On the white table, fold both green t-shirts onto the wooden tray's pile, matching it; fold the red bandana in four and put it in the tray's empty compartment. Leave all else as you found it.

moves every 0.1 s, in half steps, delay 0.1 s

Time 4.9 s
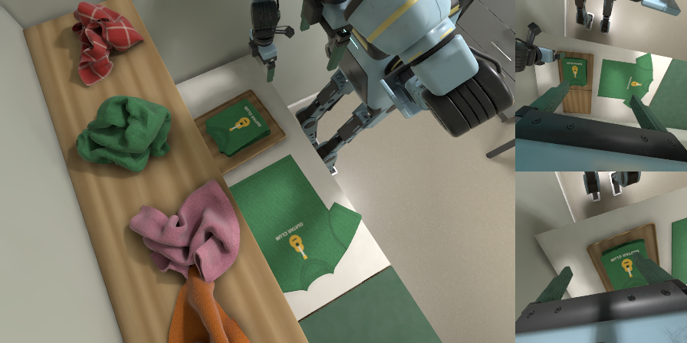C570 R509707424500600501542501409110e508592473 L537622366500600500543500410110e588597316

hold
B500501500
B500503500
B500507501
B500511501
B500514501
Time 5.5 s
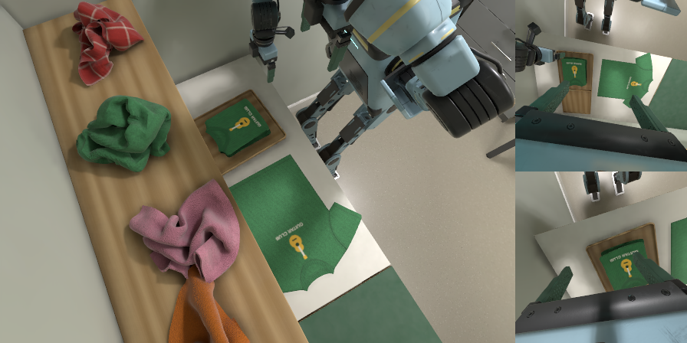C570 R509707423500600501542501409110e508592472 L538622365500600499543500410110e589597315

B500517501
B499520502
B499523502
B500526503
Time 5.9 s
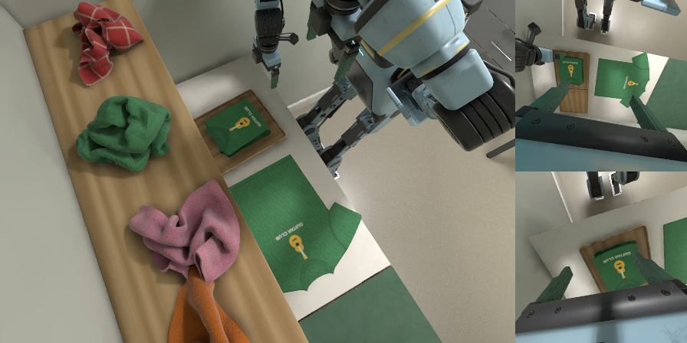C570 R512707416500600501542501409110e511592465 L541622358500600499543500410110e592597309

B500529503
B500531503
B499533503
B499535503
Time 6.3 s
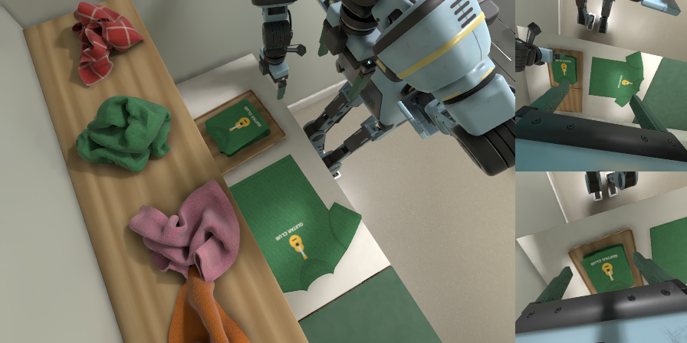C570 R518707405500600501543501410110e516592453 L547622346500600500544500410110e598597298

B499536503
B500537503
B500538503
B499539504
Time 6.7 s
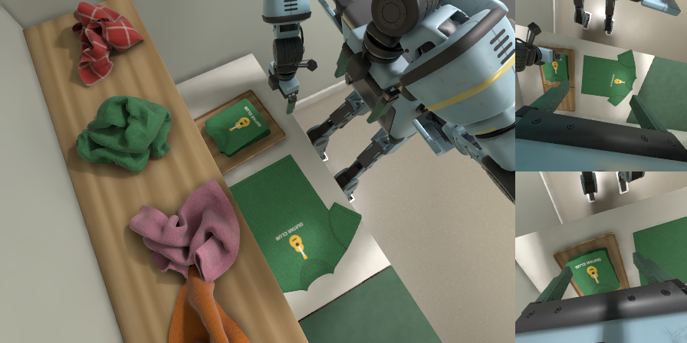C570 R524707392500600501544501410110e523592439 L554622334500600500545500411110e607597284

B499540504
B499540504
B500539503
B500539503
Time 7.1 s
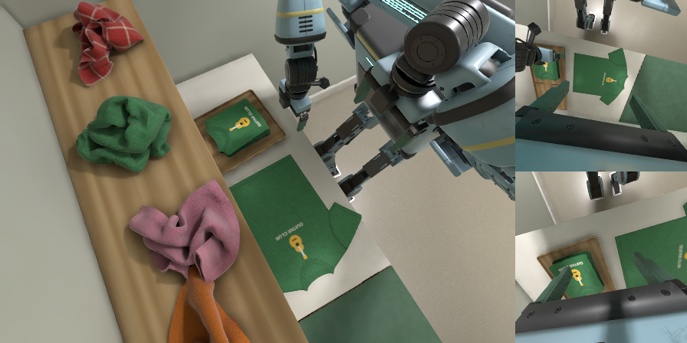C570 R533707374499600501545501411110e530592422 L563622316500600500546500411110e616597269

B499538503
B499536503
B499535503
B500534503
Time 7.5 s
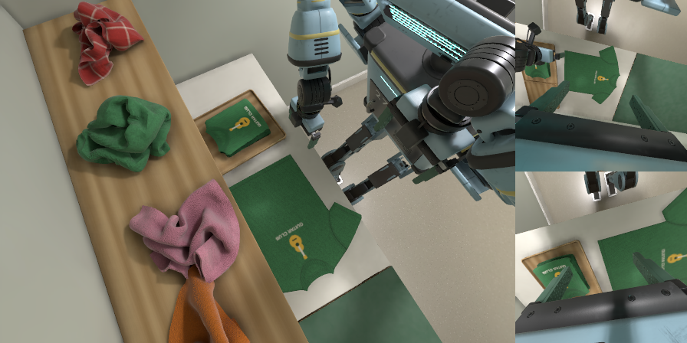C570 R541707358500600501546501411110e538592407 L571622301500600500547500412110e624597254

B500531503
B500529503
B499526503
B499524502
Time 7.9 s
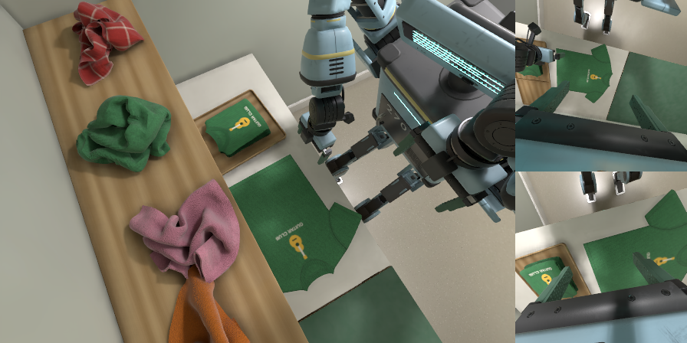C570 R547707345500600501547501412110e544592394 L578622288500600500547500412110e632597242

B500521502
B500518502
B500514501
B500511501
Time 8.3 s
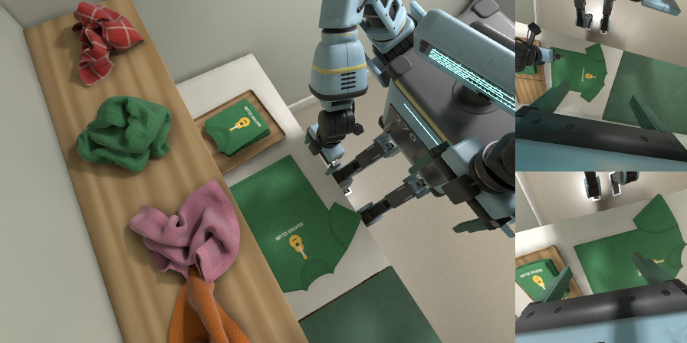C570 R552707337499600501547501412110e548592386 L584622280500600500548500412110e637597234

B500508501
hold
hold
hold
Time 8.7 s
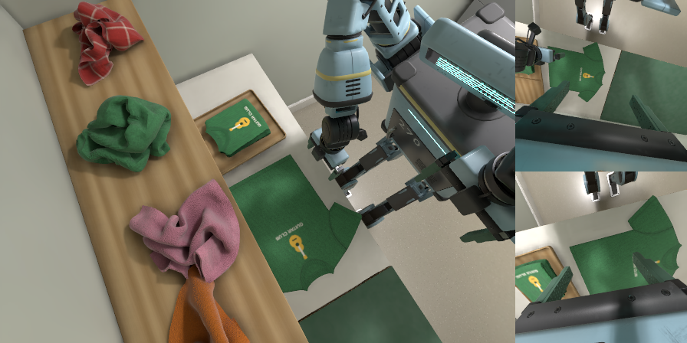C570 R554707333499600501547501412110e550592382 L586622277500600500548500412110e639597231

R494504508500508500460e491506509 L498520504500492500460
R490506513500518500460e482512520 L499544502500482500460e494518484
R484510519500526500460e477514525 L499566502500472500460e490530475
R480514524500532500462e477514525 L497576505500468500460e493526477
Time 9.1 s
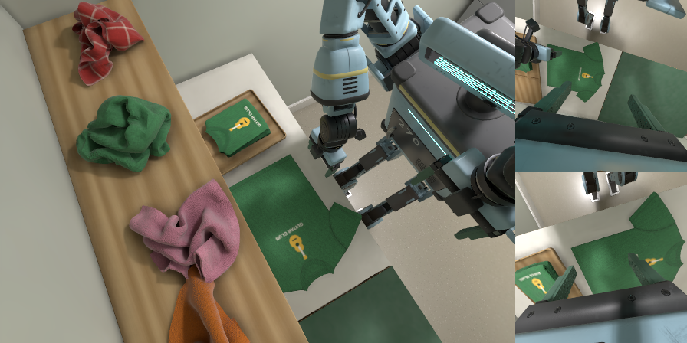C570 R552707335500600501542501409087e548593384 L585627277500600499554500416096e639599229

R479518526500534500500e477518525 L498582508500466500468e494526480
R481516522500534500500e476522528 L500580509500466500500e488532479
R483516523500534500500e471528533 L500582509500466500500
R481518522500534500500e468530536 L498580508502466501500
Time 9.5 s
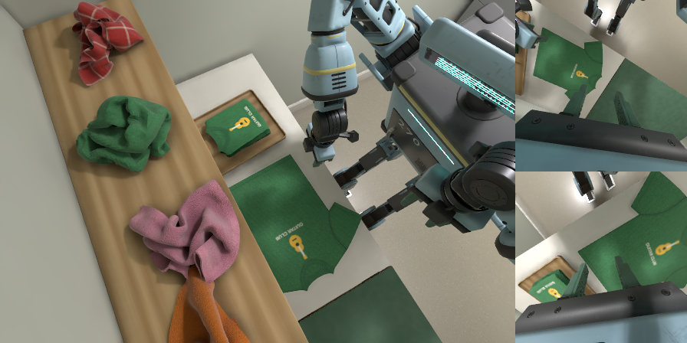C570 R548711340500600501519501402049e543597390 L585644279500600499573499431050e636605225

R482520520500534500500e469532532 L498580508503466499500
R483520518498534499500e474532532 L498582508501466498500e480532486
R484520519500534500500e477532531 L500586509500466500500e470542484
R484520519500534500500e477532529 L499586511500466500500
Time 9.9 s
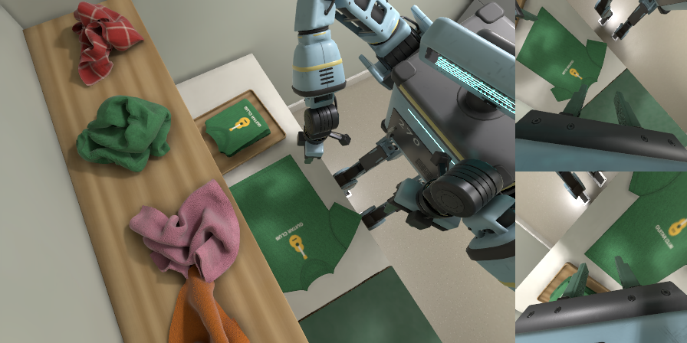C570 R544715345500600500493500400049e536604398 L585662281501600500588499452050e634610222

R485522517500532500500e479532526 L499584511500466500500
R486524516500532500500e481532522 L499584511500466500500
R488526516500532500500e482532520 L501586512502466501500
R489526515500530500500e483530523 L501586512502468501500
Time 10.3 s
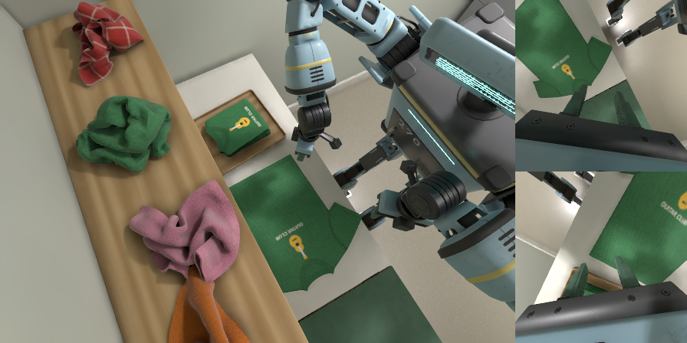C570 R541719348500600500469500405049e532611403 L584680283501600500597499476050e628616221

R489526515500530500500e484532519 L502586514500468500500
R489528515500530500500e484538519 L504586515500468500500
R490528513500528500500e483540527 L504584515500468500500
R490530513500528500500e483548527 L506584516500468500500
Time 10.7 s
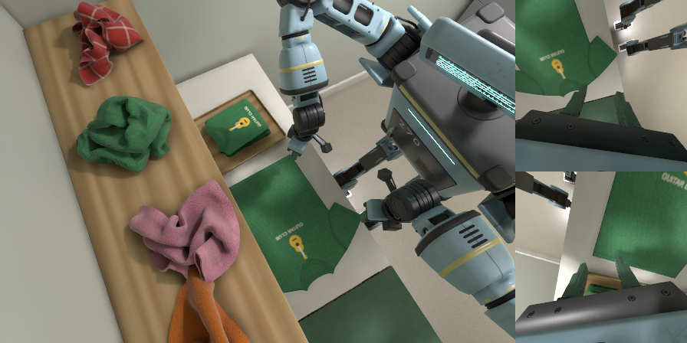C570 R539725352500600500448500415049e528618408 L585699286500600500600500500050e621621222

R489530510500528500500e485546528 L506582516500468500500
R490532511500528500500e486548524 L508584517500468500500
R490532511500528500500e488552525 L509584519500470500500
R491532509500528500500e489552524 L509584519499470502500
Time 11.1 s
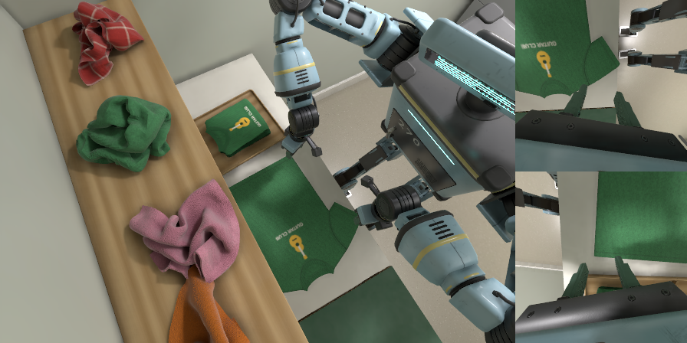C570 R537732354500600500431500427049e525629413 L586717289501600500597499524050e612629225

R493534510500528500500e491552520 L509584518500470500500e464568512
R494532508500526500500e493548519 L508578517502470501500e471568511
R495528506500520500500e496540518 L507564514502476501500
R497518505500514500500e499528513 L504544511500484500500
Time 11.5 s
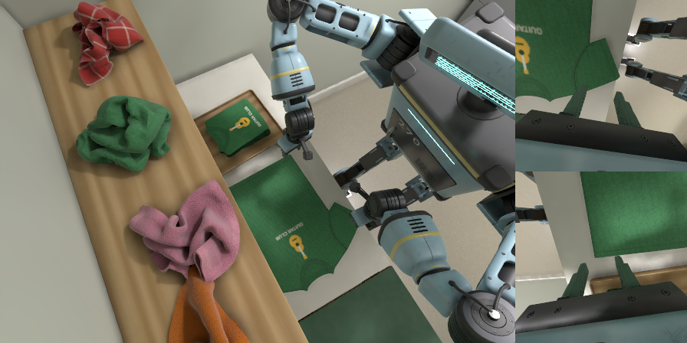C570 R535739356500600500418500443049e523640418 L588735293501600500590499545050e603642228

R499510502500508500500 L502522505500492500500
hold
hold
hold
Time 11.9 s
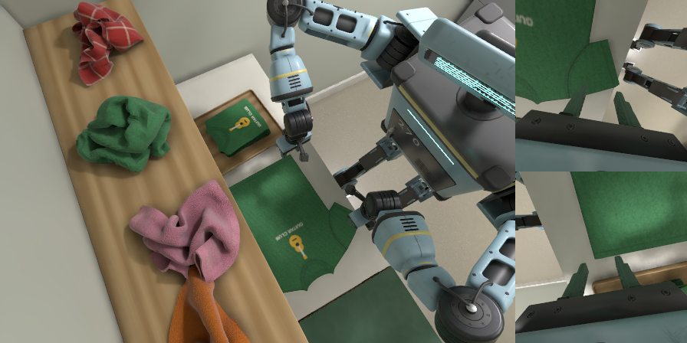C570 R535742357500600500414500449049e523643419 L589741294500600500586500551050e601647230

R498512499 L499510502
R496524498e496526503 L499524502
R493534497e496542503 L499536502
R493542497499500502500e497550501 L498542504499500502500
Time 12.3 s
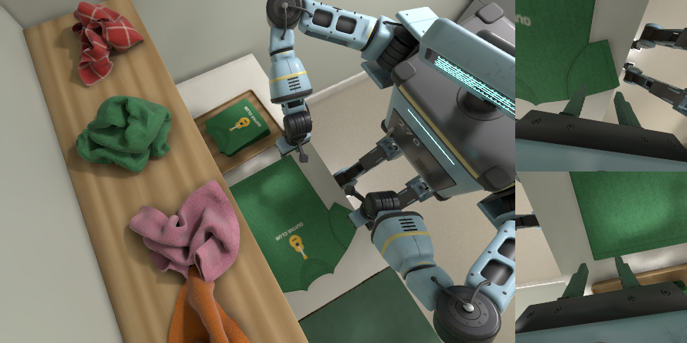C570 R534744357500600500414500449049e522646419 L588744294500600500586500551050e601649230

R491546496e497550501 L498546504
R493544497e499548502 L499544502
R494534495e501538503 L499534502
R495522496e502528501 L499522502
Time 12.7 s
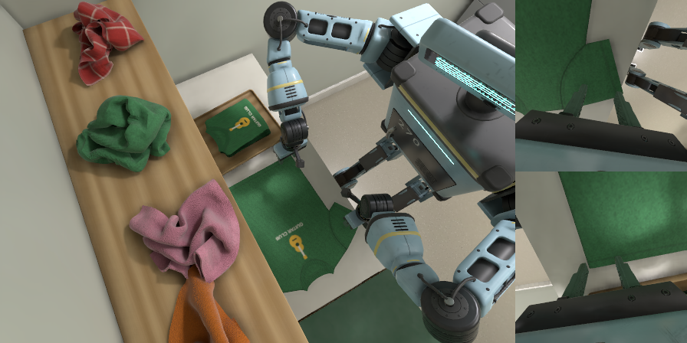C570 R533753356500600500414500449049e522656419 L588753295500600500586500551050e599656232

R498512499 L499512502
hold
hold
hold
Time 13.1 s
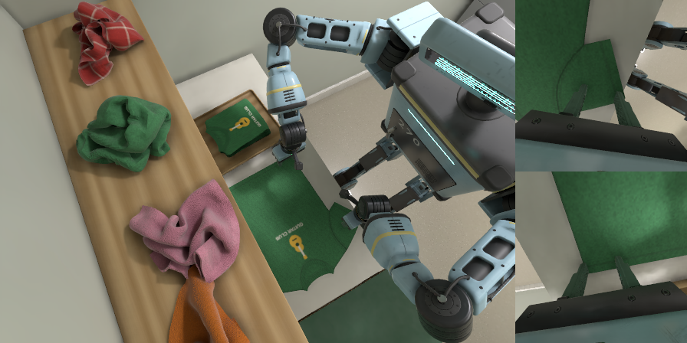C570 R532757355500600500414500449049e522660420 L588756295500600500586501551050e598659233

hold
R500504500 L500502500
R500506500 L500506500
R500506500 L500506500
R500506500 L500504500
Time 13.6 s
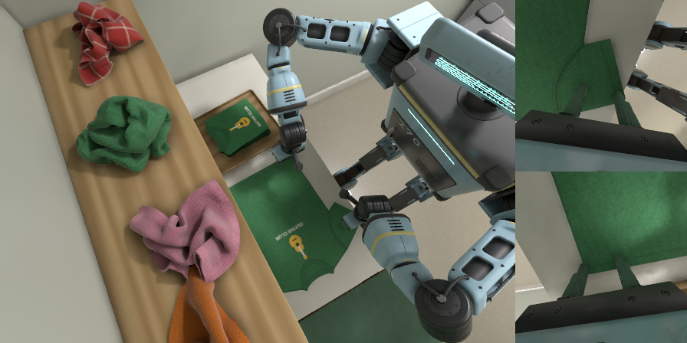C570 R532757355499600500414499449049e522660419 L588757295500600500586500551050e598659233

R500506500 L500504500
R500506500 L500506500
R500506500 L500506500
R500506500 L500506500
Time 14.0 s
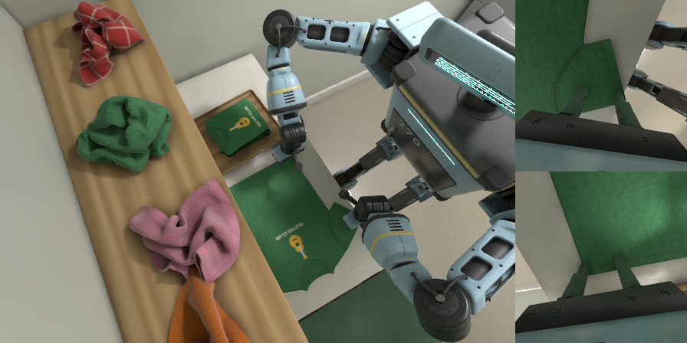C570 R532758355499600500414499449049e522661419 L588758295499600500586501551050e598660233

R500506500 L500506500
hold
hold
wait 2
R500506500500500500491 L500504500500498500491
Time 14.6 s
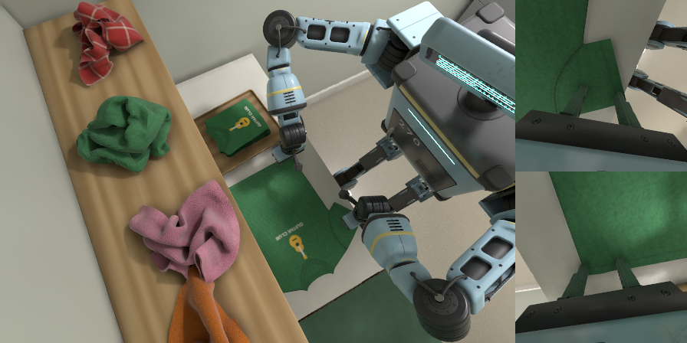C570 R532759355499600500414499449049e522661419 L588759295499600500586501551050e598660233

hold
R502504501501500498491
L501506498501500498491
R500506500500500500491
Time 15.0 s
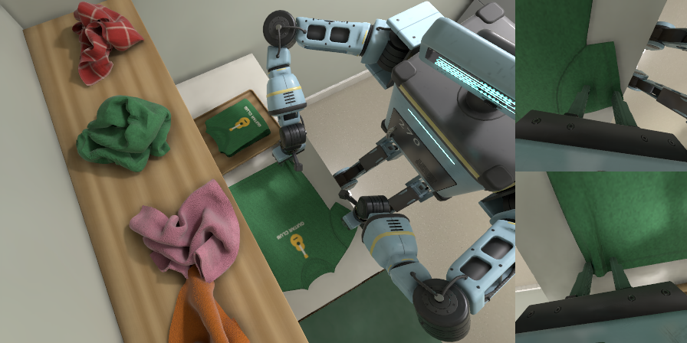C570 R532759355499600500414500448032e522661419 L588759295499600500586501552034e598661233

L501504498500500500491
R501504503500500500491
L500506500500500500491
R499506502501500498493
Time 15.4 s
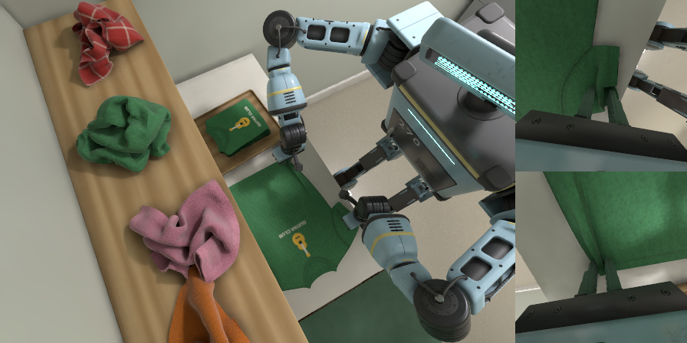C570 R532759355499600500414499448015e522661419 L588759295499600500586501551017e598660233

L501504498498500499494
R502506501501500498497
L500504500501500498497
L500506500
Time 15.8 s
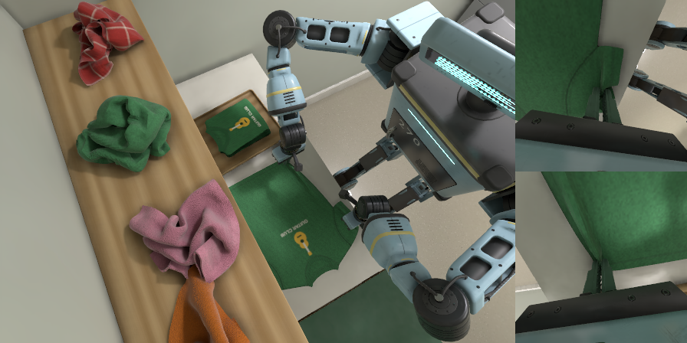C570 R532759355499600500414499448004e522661419 L588759295499600499586501551008e598660233

L501506498500500500497
R501504503500500500497 L501504498
hold
R500506500
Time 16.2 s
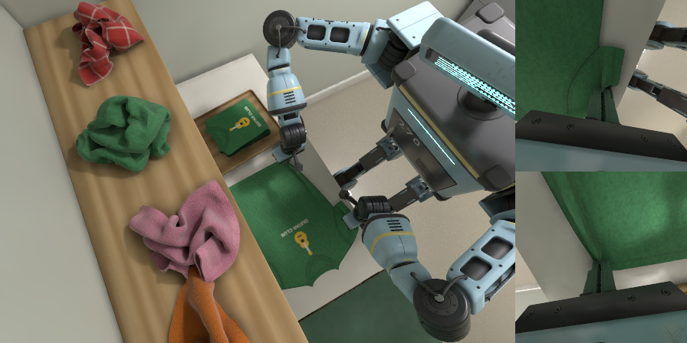C570 R532759355499600500414499448004e522661419 L588759295499600500586501551003e598661233

hold
hold
L500506500
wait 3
L501504498
hold
hold
R501504503
L500506500
hold
hold
R505500503 L497486496
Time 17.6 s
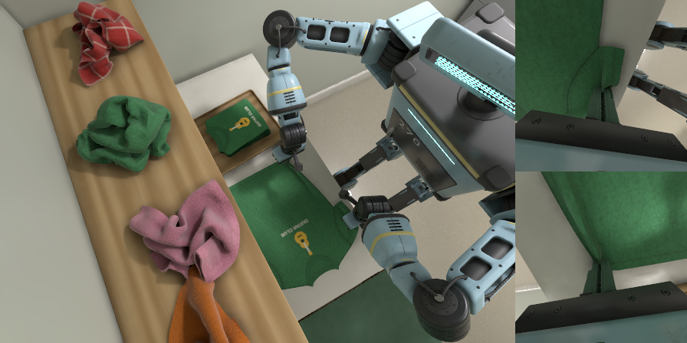C570 R532759355499600500414499448004e522661419 L588759295499600500586501551003e598661233

R509494504501502498500 L494464495
R515484505 L488442492
R517474506 L488430492e509438491
R518468504 L490422493e513436491
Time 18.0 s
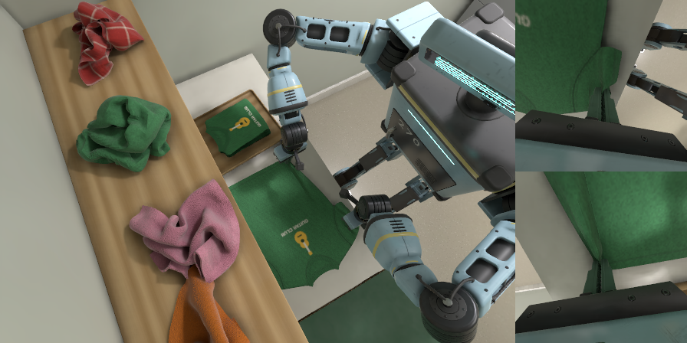C570 R534757356500600500414500449004e522661420 L587752294499600500586501551003e599655231

R515466505501500498500 L494422495e518444491
R514460504 L495424496501500498500e519446491
R514456504 L498424499502498496500e519446491
R514448504502500496500 L502422501503498495500e524450491
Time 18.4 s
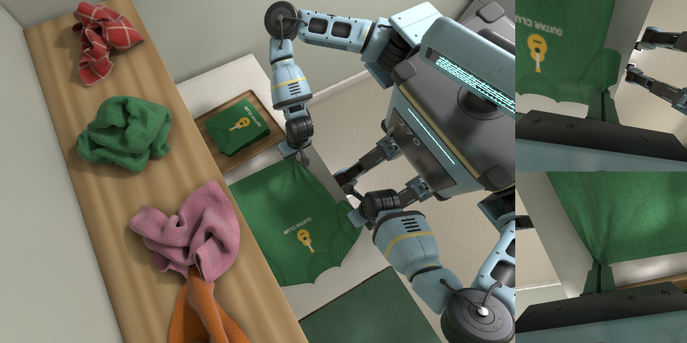C570 R537751357500600500414500449004e523657423 L585737293499600500586501551003e603642229

R512442503502498496500 L502422501503500495500e527452490
R508432502502498496500 L501422498503500493500
R514434504504498495500 L503428499504498491500
R510424502504498497500 L500422500506498492500
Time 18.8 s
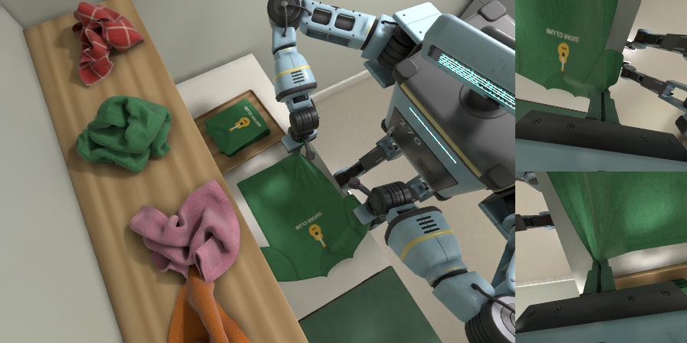C570 R540737357502600501414502448004e524650426 L585718293504600502585496552003e609632227

R509422504504498497500 L502424501506498492500
R509422504503498495500 L502426501504498491500
R509424504503498495500e510462511 L502426501504498491500e522466501
R507424503504498495500 L502426501506498492500
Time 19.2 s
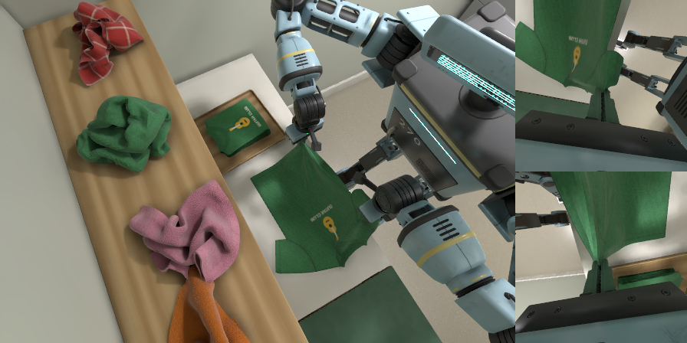C570 R542720358505600503415505447004e526643429 L586701293509599506584489553003e614625224

R509422504504496495500 L504424502506498492500
R510422502504496495500 L504422502504498491500
R509426504505498494500 L504424502504500491500
R508428506503498493500e513466506 L505424504506500492500
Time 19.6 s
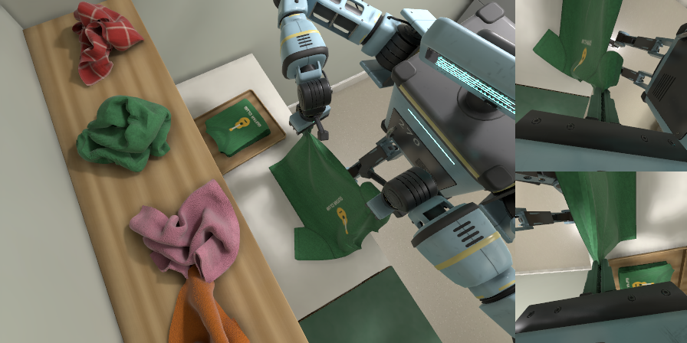C570 R544705359507600505416509446004e529636431 L586687294514598510582483554003e619620224

R509426504503498495500 L506424505506498492500
R509424504504498495500 L510422507504498491500e515468511
R508424506505498494500 L512422508504498491500
R506424505503498493500 L512422508503498493500
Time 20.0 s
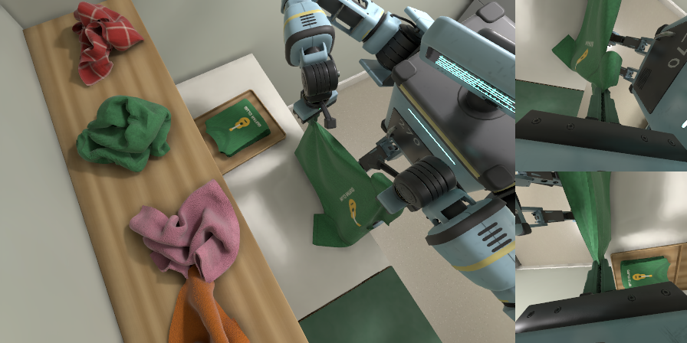C570 R546687360511599508418514445004e531629432 L588668295521597514580475554003e622614225

R506424505503498495500 L514424509503498493500
R508424506504498495500e513466495 L515426509504498491500
R508426506504498495500e513466495 L514428509504500491500
R507440503503500495500e509476495 L512442508503500495500
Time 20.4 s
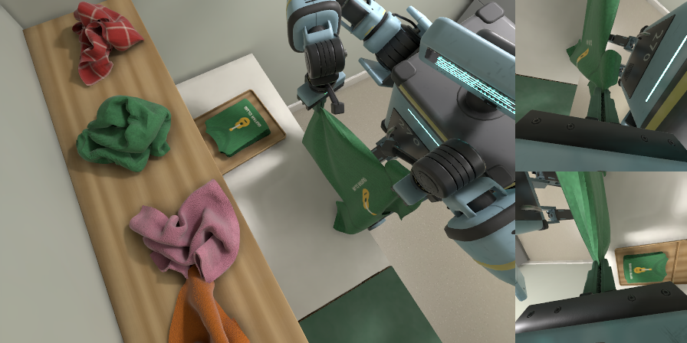C570 R547671361515598510419518444004e534623432 L591651297525595518578469554003e625609228

R504460502502500496500e506484496 L508460506502500496500
R501482503 L503480504
R500494500
hold
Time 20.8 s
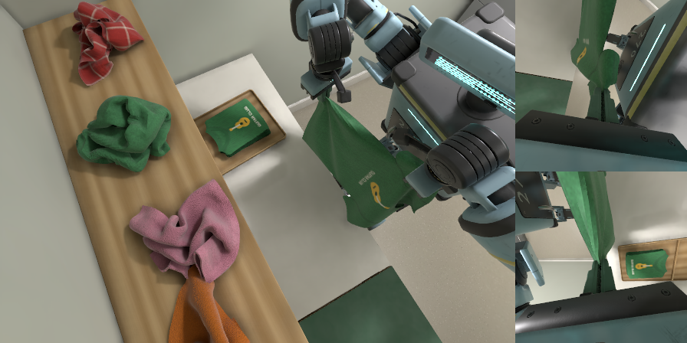C570 R548661362517598512420521444004e535619431 L593642298528594519577466554003e625606230

hold
hold
hold
hold
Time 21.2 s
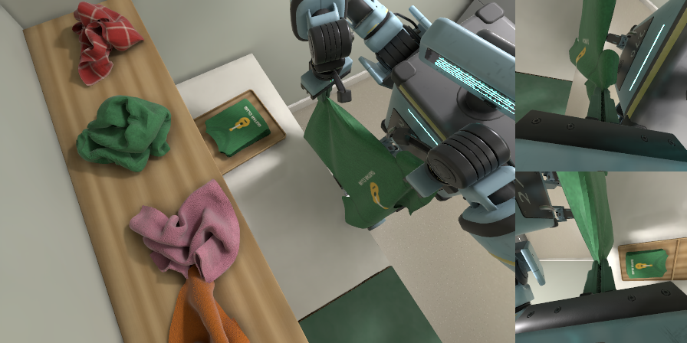C570 R548661362517598512419521445004e535619431 L593642298528594519577466554003e625606230

hold
hold
hold
hold
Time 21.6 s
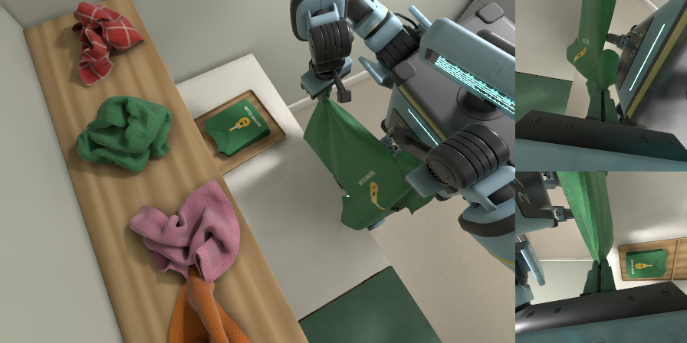C570 R548661362517598512419521445004e535619431 L592642298528594519577466554003e625606230

hold
hold
hold
hold
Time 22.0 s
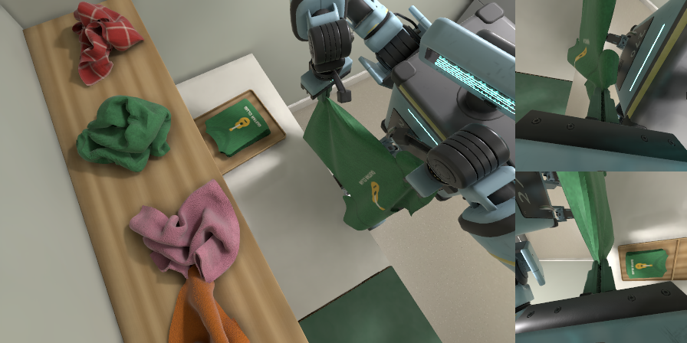C570 R548661362517598512419521445004e535619431 L592642298528594519577466554003e625606230

hold
hold
hold
hold
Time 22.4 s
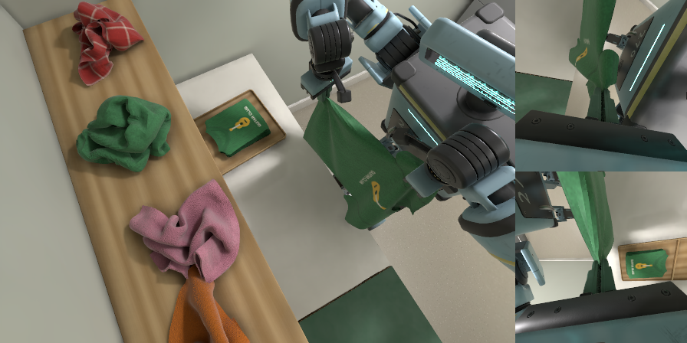C570 R548661362517598512419521445004e535619431 L592642298528594519577466554003e625606230

hold
hold
hold
hold
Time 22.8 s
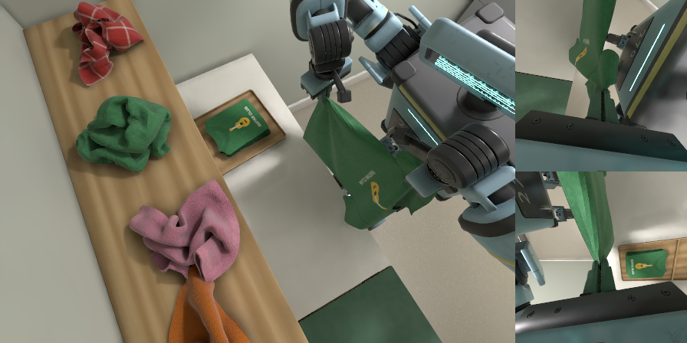C570 R548661362517598512419521445004e535619431 L592642298528594519577466554003e625606230

hold
hold
hold
hold
